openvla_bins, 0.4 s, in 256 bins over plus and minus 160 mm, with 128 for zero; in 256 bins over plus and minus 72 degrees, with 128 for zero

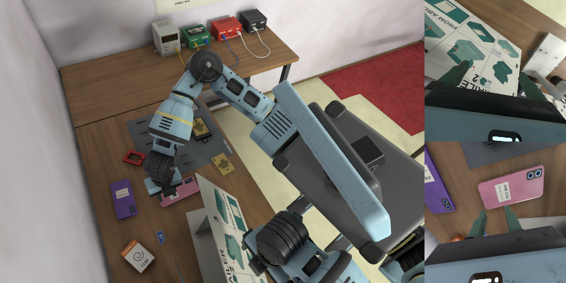R -157 187 1008, -2 59 81, 90 -34 27, 40. L 118 294 678, -2 60 80, 59 66 -47, 110. Base. Camera 984, 2 -60 -80

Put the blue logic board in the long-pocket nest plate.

117 189 80 128 128 128 92 128 128 128 128 128 128 255 128 128 128
